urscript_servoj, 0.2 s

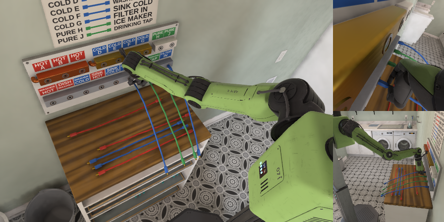R joints 36 30 51 -90 127, 542 -521 1018, 40 -1 -92, -71 -64 -30, 0, tips 10 36 106, 19 54 110, 7 44 69, -10 41 61. Torso joints 920. Base. Camera 376 263 1904, -1 -60 -80, -98 -16 13
servoj([0.6288, 0.5294, 0.8954, -1.5727, 2.2086])
rq_move(255)
set_thumb([0.010, 0.036, 0.106])
set_index([0.019, 0.054, 0.110])
set_middle([0.007, 0.044, 0.069])
set_ring([-0.010, 0.041, 0.061])
set_torso([0.920])
set_base([0.000, 0.000, 0.0000])

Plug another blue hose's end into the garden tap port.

servoj([0.5956, 0.5302, 0.9583, -1.6045, 2.2221])
set_thumb([0.019, 0.047, 0.100])
set_index([0.021, 0.043, 0.102])
set_middle([0.007, 0.044, 0.068])
set_base([0.000, 0.000, -0.0003])
